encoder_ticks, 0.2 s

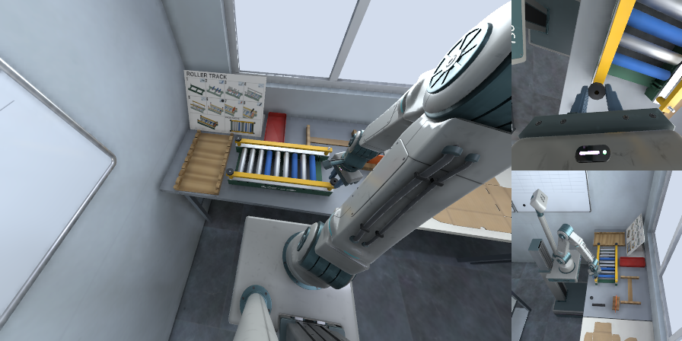R joints 24 12 4 141 -2 27 -132, 352 -107 131, 0 0 -100, 92 39 0, 31. Torso joints 555. Base. Camera -8 159 732, 52 7 -85, 14 -99 0
2322,2187,2096,3650,2026,2353,551,31,555,0,0,2048

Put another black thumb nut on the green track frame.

2328,2196,2093,3644,2025,2350,544,0,555,0,0,2048
